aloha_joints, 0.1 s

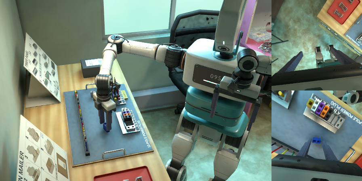R joints 106 82 -112 109 -90 84 49, 387 -431 52, 0 0 -100, 38 93 0, 51. L joints 135 35 -98 106 -50 98 -109, 350 130 314, 0 0 -100, 0 -100 0, 128. Torso joints 312. Base. Camera 1253 233 1035, -71 -40 -58, -51 86 2
[2.352, 0.619, -1.708, 1.856, -0.872, 1.703, -1.900, 1.00, 1.854, 1.428, -1.961, 1.900, -1.570, 1.459, 0.849, 0.40, 0.312, 0.000, 0.000, 0.000]

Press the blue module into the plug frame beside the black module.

[2.352, 0.619, -1.709, 1.856, -0.872, 1.703, -1.900, 1.00, 1.841, 1.427, -1.966, 1.897, -1.577, 1.443, 0.848, 0.09, 0.312, 0.000, 0.000, 0.000]
